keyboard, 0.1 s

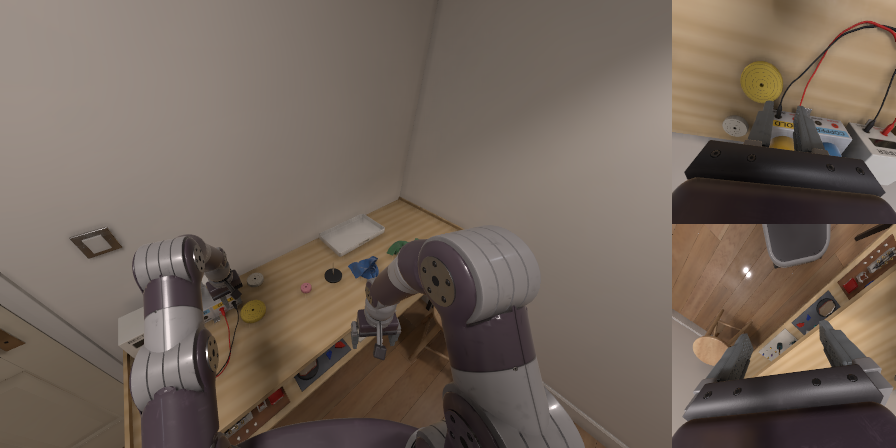R 104 638 304, 0 100 0, -100 0 -7, 94. L -372 705 477, -4 100 6, -79 1 -62, 30. Base. Camera 859, 0 60 80, 100 0 0

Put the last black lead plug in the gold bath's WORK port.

L> d1 r2 s2 k1 l1
